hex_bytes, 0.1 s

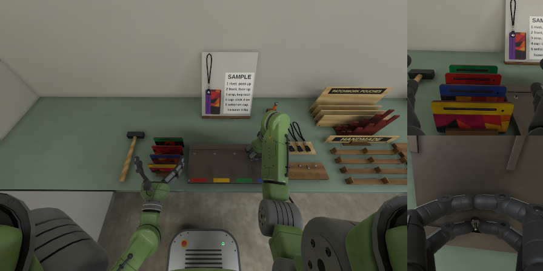R 254 692 371, 0 100 0, -98 0 -19, 0, tips 18 -7 130, 18 6 129, -18 11 131, -18 -11 131. L -164 558 281, 1 0 100, 100 0 -1, 126, tips 18 84 140, 18 -83 141, -18 -83 141, -18 83 141. Base. Head 0 54. Camera 1529, 0 81 58, 100 0 0

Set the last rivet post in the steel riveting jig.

802803822800800800FFF800800800800800800800800800800800800800800800800800800000800800800800800800800800800800800800800800800800800
